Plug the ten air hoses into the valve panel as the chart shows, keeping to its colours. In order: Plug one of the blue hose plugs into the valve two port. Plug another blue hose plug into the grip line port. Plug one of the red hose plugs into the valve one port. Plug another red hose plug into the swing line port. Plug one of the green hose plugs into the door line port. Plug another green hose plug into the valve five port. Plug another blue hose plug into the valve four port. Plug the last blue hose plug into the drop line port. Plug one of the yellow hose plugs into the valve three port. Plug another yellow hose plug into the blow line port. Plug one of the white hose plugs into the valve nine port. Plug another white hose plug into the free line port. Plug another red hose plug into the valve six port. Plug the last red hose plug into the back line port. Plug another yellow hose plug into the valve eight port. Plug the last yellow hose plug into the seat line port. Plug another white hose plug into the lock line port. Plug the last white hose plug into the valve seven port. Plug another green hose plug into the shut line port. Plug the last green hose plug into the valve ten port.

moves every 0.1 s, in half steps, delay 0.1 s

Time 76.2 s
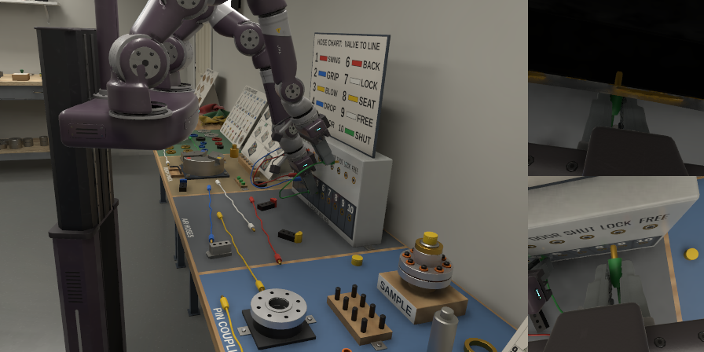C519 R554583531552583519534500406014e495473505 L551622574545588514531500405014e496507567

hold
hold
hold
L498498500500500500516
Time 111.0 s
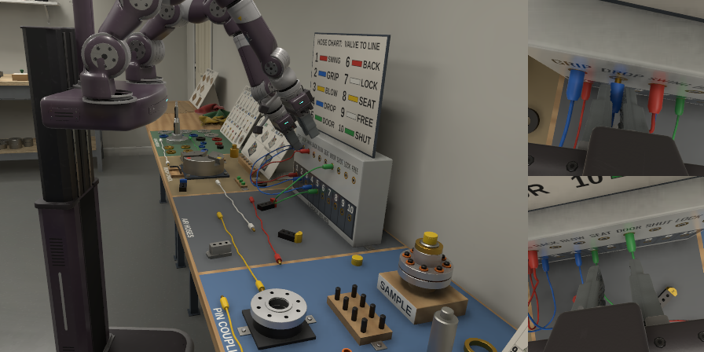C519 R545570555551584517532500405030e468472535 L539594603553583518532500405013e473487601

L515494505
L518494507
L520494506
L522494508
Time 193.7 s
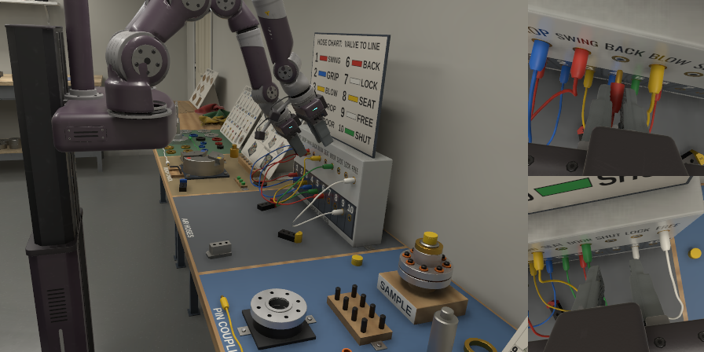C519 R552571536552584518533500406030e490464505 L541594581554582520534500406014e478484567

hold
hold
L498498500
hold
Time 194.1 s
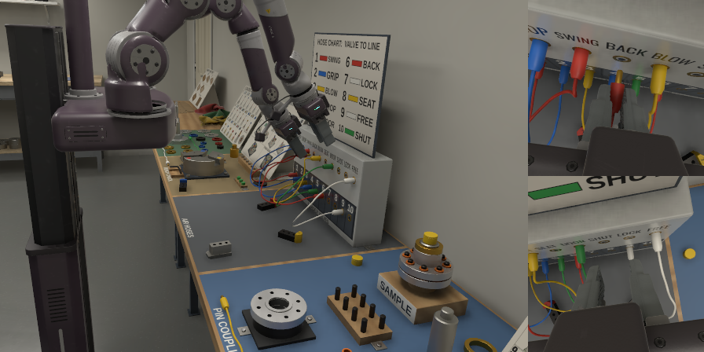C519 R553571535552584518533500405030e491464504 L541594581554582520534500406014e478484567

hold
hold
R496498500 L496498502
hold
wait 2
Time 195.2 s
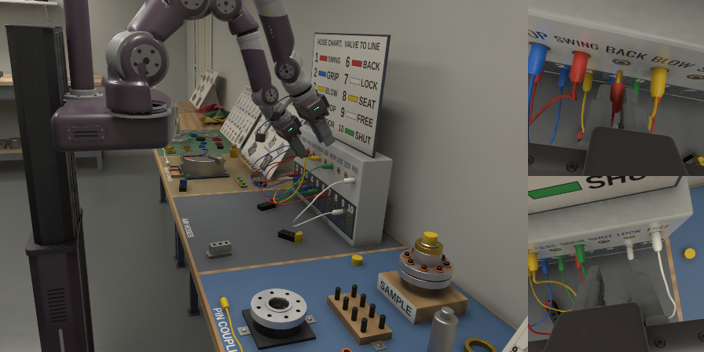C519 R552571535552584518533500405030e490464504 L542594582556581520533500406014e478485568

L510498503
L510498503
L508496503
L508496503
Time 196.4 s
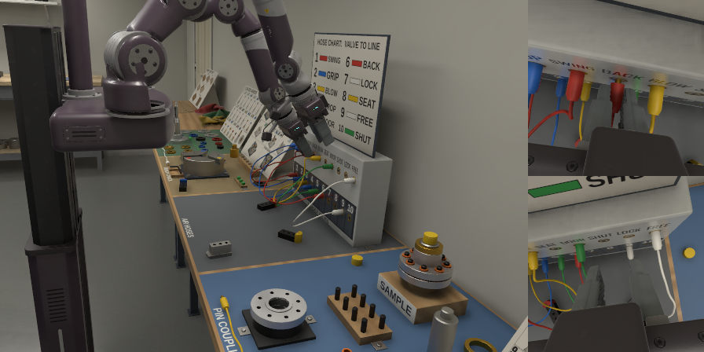C519 R552570535552584518533500405030e491464504 L546594583554582519533500406014e480487569

L523494508
L523494508
L519492508
L521492508
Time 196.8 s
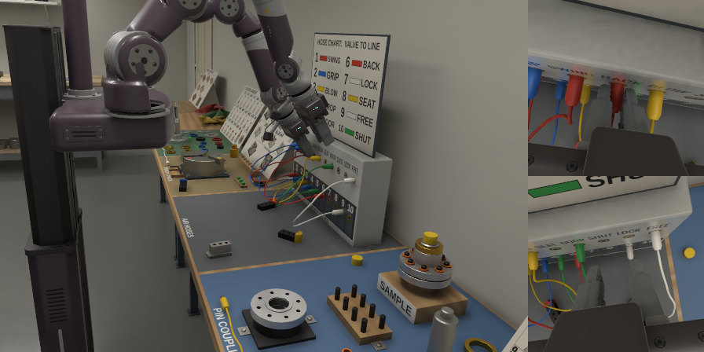C519 R552570535552584518533500405030e491464504 L547594584554582519533500406014e480487569

L525492508
L527492511
L529492511
L533490511
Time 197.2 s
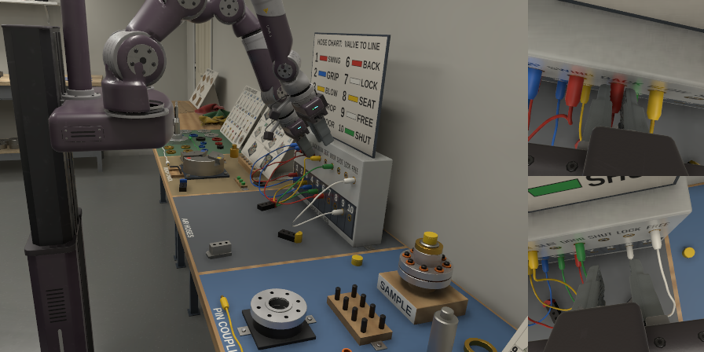C519 R551570534552584518533500405030e491464504 L547594584554582518533499406014e481487570

L533490513
L535490513
L537490514
L504502502500500500500
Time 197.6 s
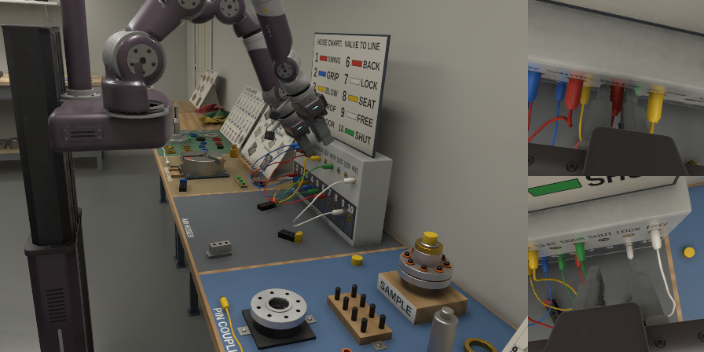C519 R551570534552584518533500405030e491464504 L548594584553583518532500405014e481487570

hold
hold
hold
L506502503
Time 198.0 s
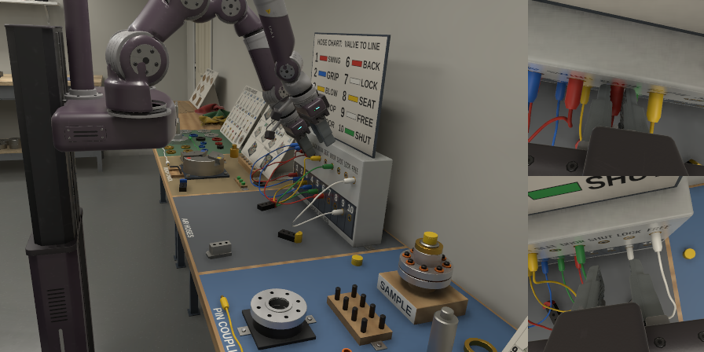C519 R552571535552584518533500405030e491464504 L548594584553583517532499405014e481487570

hold
L504502502
L500502500
L496502500
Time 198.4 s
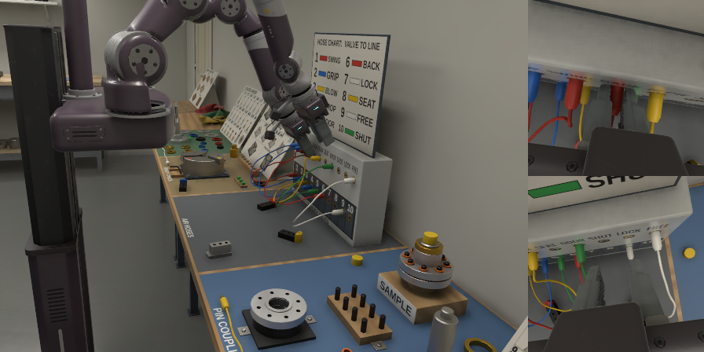C519 R552571535552584518533500405030e491464504 L548594584553583518532499405014e481487570

hold
hold
L496498500500500500500
hold
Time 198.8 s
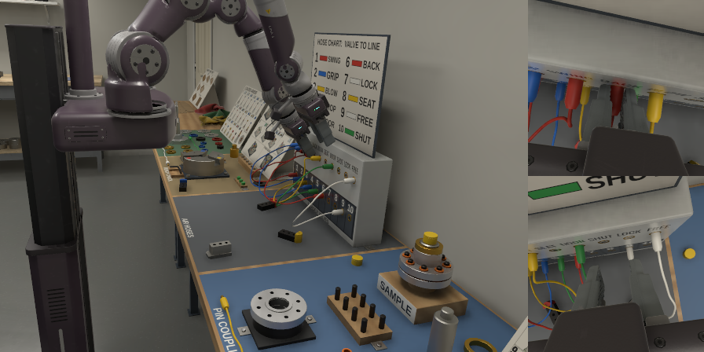C519 R552571535552584518533500405030e490464504 L548594584553583518532499405014e480487570

hold
hold
hold
L496498500500500500516
hold
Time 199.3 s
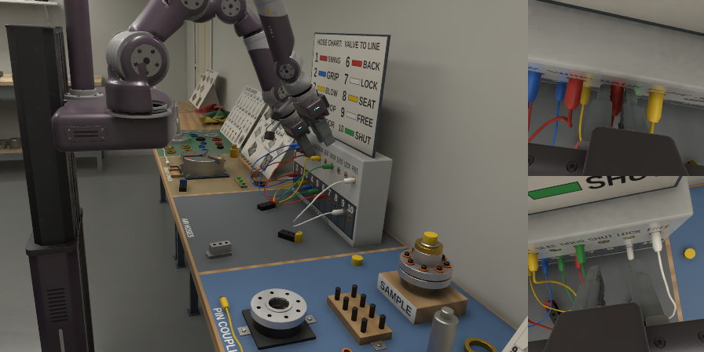C519 R552571535552584518533500405030e490464504 L548594584553583518532499405014e480486570

hold
hold
L496492498
L490480497
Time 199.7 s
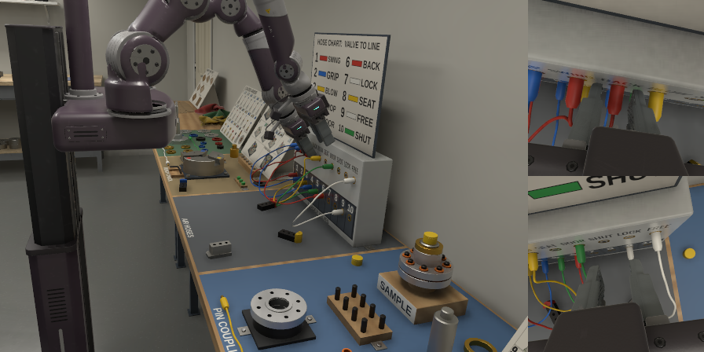C519 R552571535552584518533500405030e490464504 L547594584553583518532499405030e480486570

R496500496500502500500 L480464494500498500500
R493500487500504500500 L469448493500496500500
R485502470500510500500 L456446494500492500500
R477508448500518498500 L444456497500484502500
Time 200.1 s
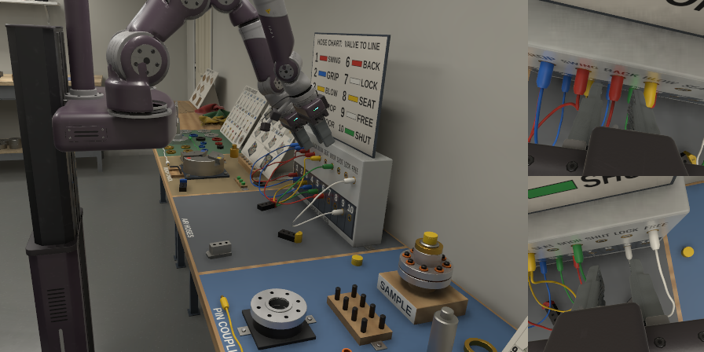C519 R551571532552584516529500404030e490463503 L542584583553583519535499406030e475476568

R471512429500526498500 L434474502500478502500
R466516412500532500500 L427492503500474500500
R463518402500536500500 L423502505502470500500
R462518400498536500500 L421504504502468500500
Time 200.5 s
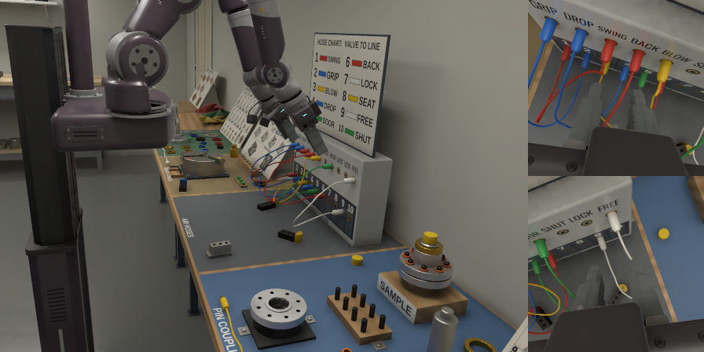C519 R545574515555583505508501400030e489462499 L528581583549583528551499414030e470470565

R460518400498536500500 L421502504502468500500
R460518400498538500500 L421502506500468500500
R459518402498538498500 L419504506500468502500
R459518402498536498500 L419504504502468502500
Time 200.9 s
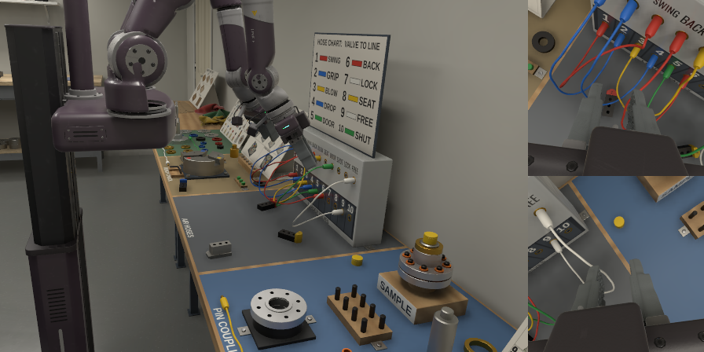C519 R537578494555583491482501402030e490463494 L512582584541583538569499428030e467468562

R459518404498536500500 L423504505502470500500
R463516410498534500500 L429502505500472500500
R467512426498528500500 L439502504500476502500
R477508448498520500500 L456500502502484502500
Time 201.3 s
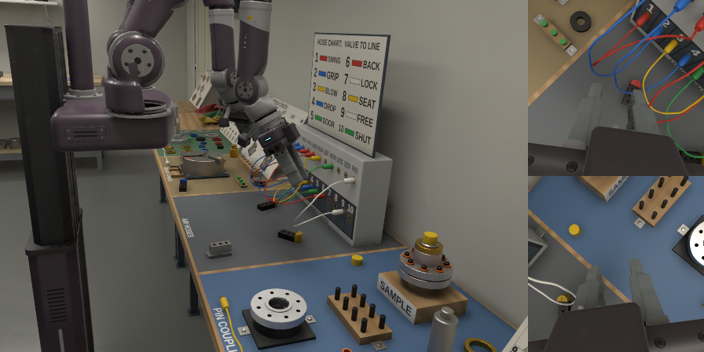C519 R529582476551583478460501408030e493465487 L497583585532583546582499443030e464467559

R485504468498512500500 L472502501502490500500
R491502487498506500500
hold
R498498500 L498498502
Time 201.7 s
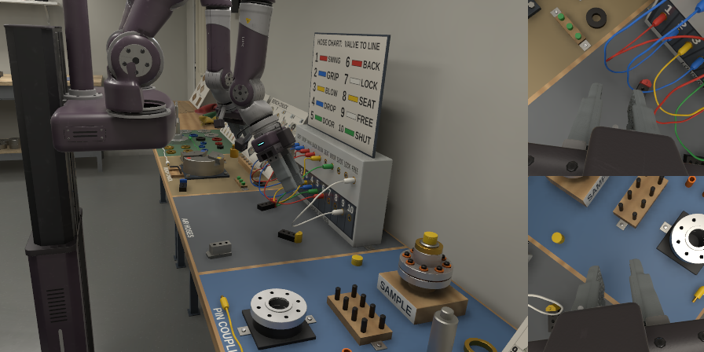C519 R528583472550583475455500411030e494466486 L494583585530582548585500447030e464467558

hold
hold
hold
B499496500
B496489500
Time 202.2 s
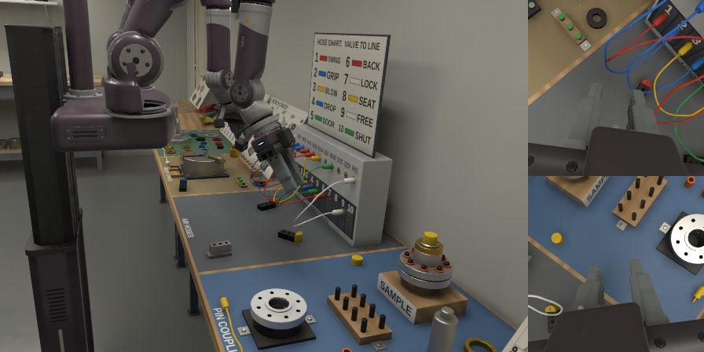C519 R528583472550583475455500411030e494466485 L494583585530582548585500447030e464467558

B493481500
B491474500
B488467500
B486460500
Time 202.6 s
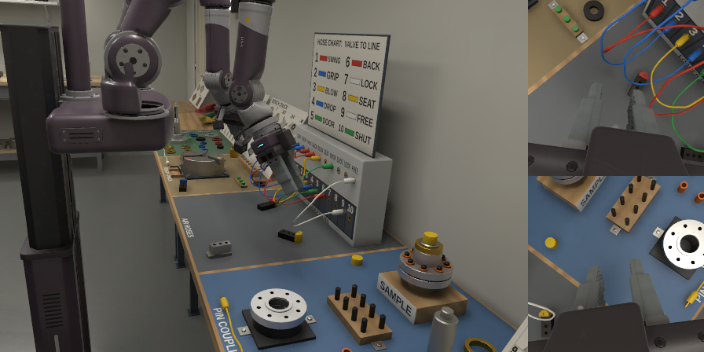C519 R527582463550583474455500411030e494466474 L494583577530582548585500447030e464467546

B483453500
B481448500
B480443500
L496498496500500500500 B479439500
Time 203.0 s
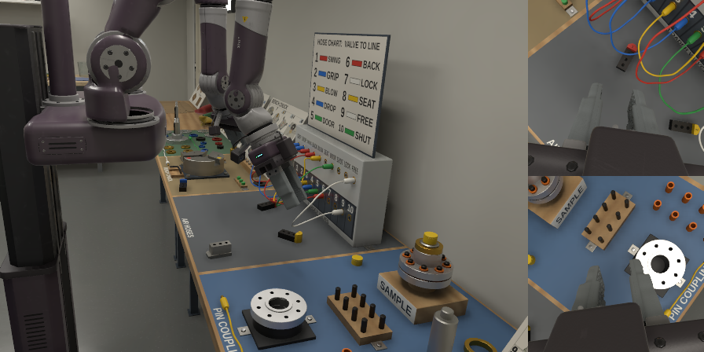C519 R527583442550583475455500411030e493466452 L493583555530582548585500447030e463467524

B477435500
B476433500
B476431500
B475431500
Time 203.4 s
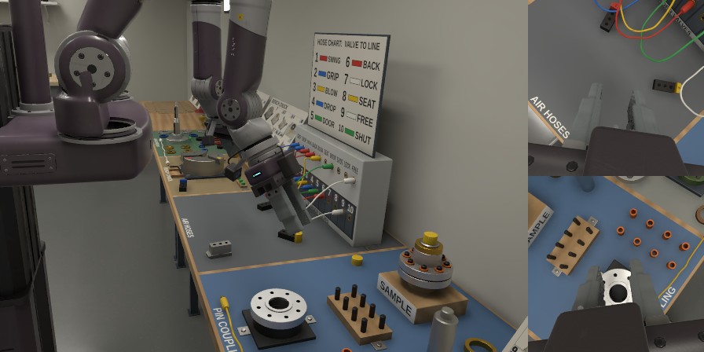C519 R526583412550583475455500411030e493466422 L493583525530583548585500447030e463467494

L500498500 B475431499
B476433499
B477435500
B478438500
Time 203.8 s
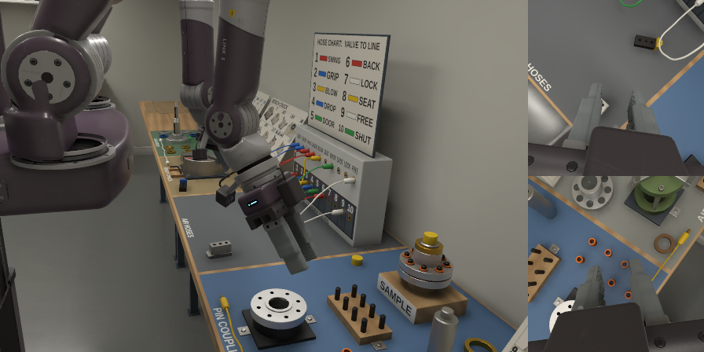C519 R525583381550583475455500411030e492466392 L492583494530582548584500447030e462467464

B479442500
B481446500
B483452500
B485458500
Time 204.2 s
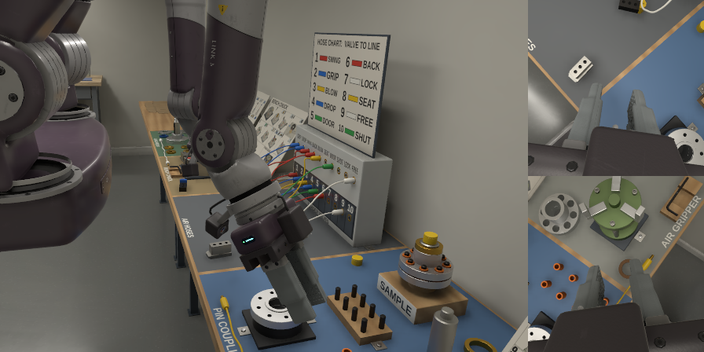C519 R525583355550583475455500411030e491466367 L491583469530582548585500447030e461467439

B487464500
B490471500
B493479500
B496487500
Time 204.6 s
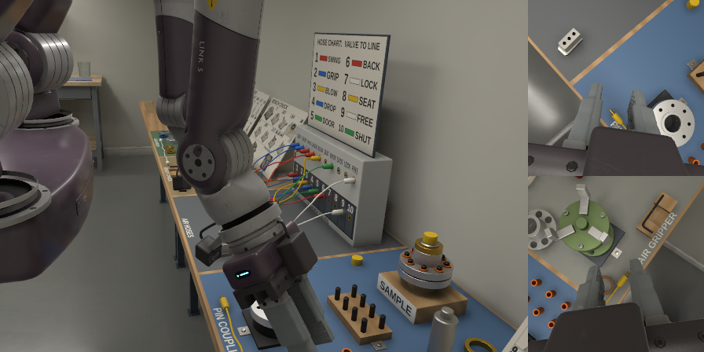C519 R524583340550583475455500411030e491466354 L491583453530582548585500447030e461467426

hold
hold
hold
hold
